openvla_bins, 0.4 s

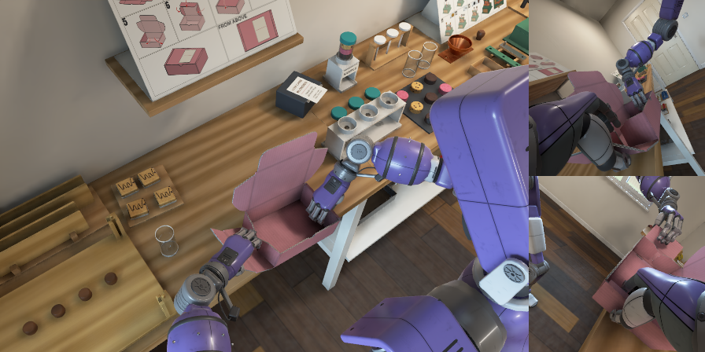R 172 110 1278, -6 59 80, -72 53 -45, 4, tips 16 47 123, 21 67 124, 4 66 123, -12 64 120. L -36 193 1096, 22 19 96, -46 88 -7, 45, tips 15 -16 124, 21 -76 125, 4 -76 125, -13 -77 122. Base. Camera 1121, 2 -59 -81

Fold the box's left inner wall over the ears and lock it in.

128 128 128 128 128 128 0 128 129 127 129 129 128 128 128 128 127 130 129 164 96 137 111 134 154 111 128 127 127 128 128 128 128 128 128 128 128 128 128 128 128
